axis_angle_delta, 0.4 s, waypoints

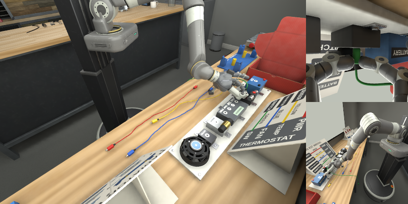R 804 -42 883, 91 8 -41, -7 100 4, 6, tips 0 -17 157, 30 94 176, 0 13 160, -30 94 176. Base. Camera 544 -732 1356, -25 70 -67, 95 29 -5

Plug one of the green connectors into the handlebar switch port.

position: 0.0 0.0 0.3; rotation: 0.11 -0.99 -0.07 0.1; gripper: 0.0; thumb: 0.0 1.5 -0.8; index: 0.0 0.0 0.0; middle: 0.0 -2.4 -1.5; ring: 0.0 0.0 0.0
base: 0.0 0.0 0.0
